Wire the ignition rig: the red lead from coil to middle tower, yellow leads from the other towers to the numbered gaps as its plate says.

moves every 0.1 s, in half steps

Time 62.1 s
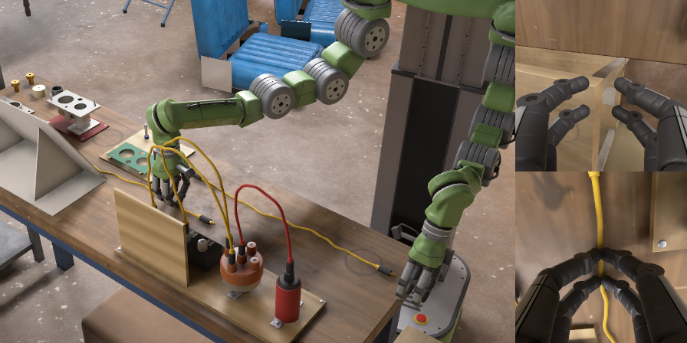C537 R446794612501600499434500425000t518494648i518507649m482507649r482492649e510739653 L587784519478594474552534578026t518521647i518479647m482479646r482521646e634752600

Rt500526484i500462475m500462475r500538474
Rt500537471i500449453m500449453r500552453
Rt500539468i500446446m500447447r500554446
hold
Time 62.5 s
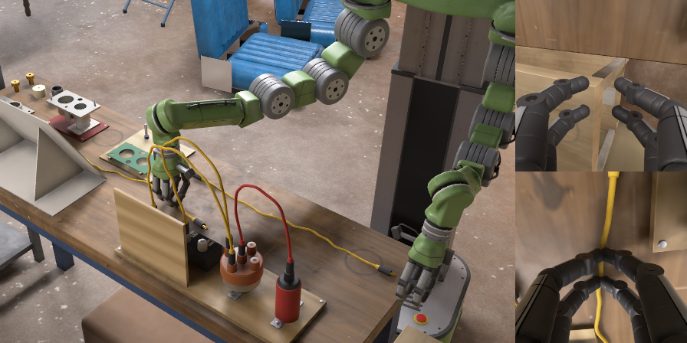C537 R446794611501600499434500425000t518497646i518506648m482504648r482493648e510739653 L587784519478594474552534578026t518521647i518479647m482479646r482521646e634752600

hold
Rt500537470m500449448
hold
hold
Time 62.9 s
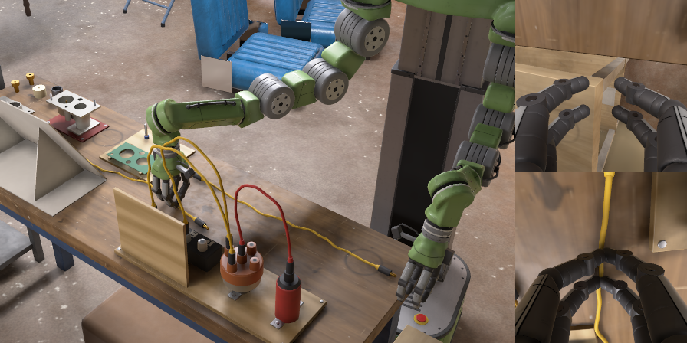C537 R446794611501600499434500425000t518499645i518507648m482504648r482493648e510739653 L587784519478594474552534578026t518521647i518479647m482479646r482521646e634752600

R504500500
R506496498
R512492495t500535471
R519488491r500554447
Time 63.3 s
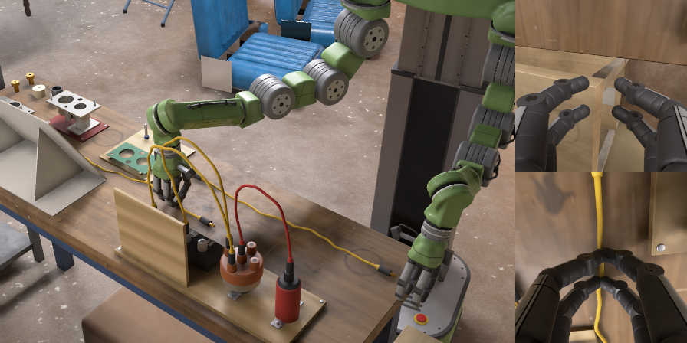C537 R447793611501600499434500425000t518499645i518507648m482504648r482493648e510739653 L587784519479594474552534578026t518521647i518479647m482479646r482521646e634752600

R527486488
R531488484t500535472
R527492484
R519494489
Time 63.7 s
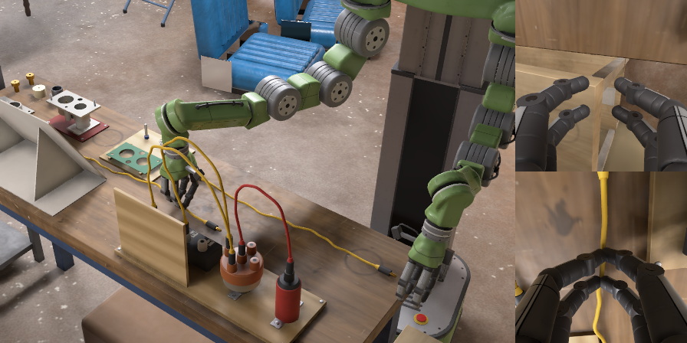C537 R452791607501600499434500425000t518499645i518507648m482504648r482493648e514739652 L587784519479594474552534578026t518521647i518479647m482479646r482521646e634752600

R510496495
hold
hold
hold
hold
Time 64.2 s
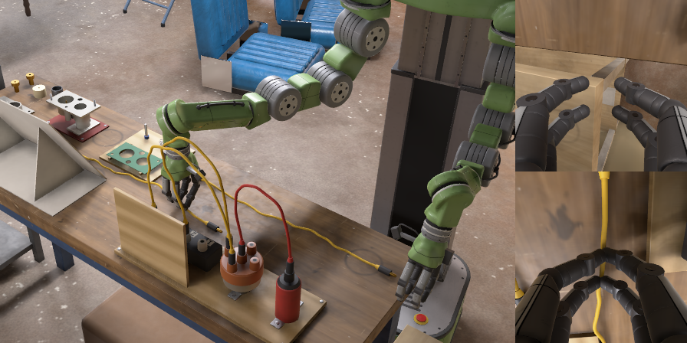C537 R453791607501600499434500425000t518499645i518507648m482504648r482493648e514739652 L587784519479594474552534578026t518521647i518479647m482479646r482521646e634752600

hold
hold
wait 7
R519498491e509508493
R536498481e519512489
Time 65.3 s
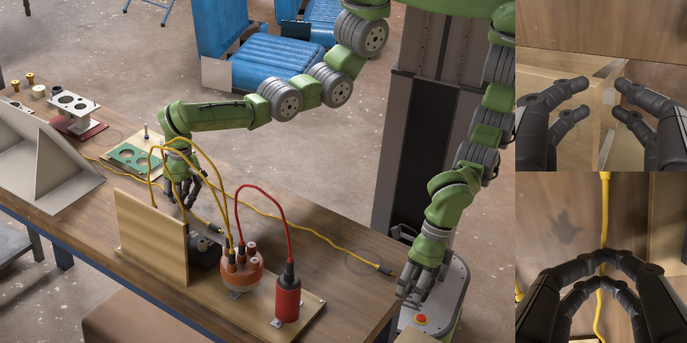C537 R455792605502600499434500425000t518499645i518507648m482504648r482493648e515740652 L587784519479594474552534578026t518521647i518479647m482479646r482521646e634752600

R555496468e527514486
R570494455
R582498450500498500500
R588498446500496500500
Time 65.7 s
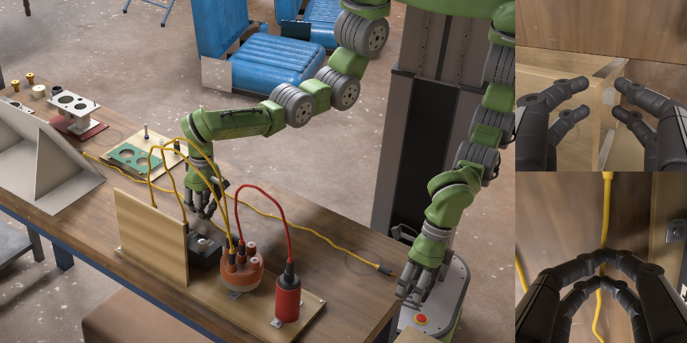C537 R468791597501600499435500424000t518499645i518507648m482504648r482493648e523743649 L587784519479594474552534578026t518521647i518479647m482479646r482521646e634752600

R590498447500496500500
R590496447500496500500
R590498447500496498500
R590498447500496498500
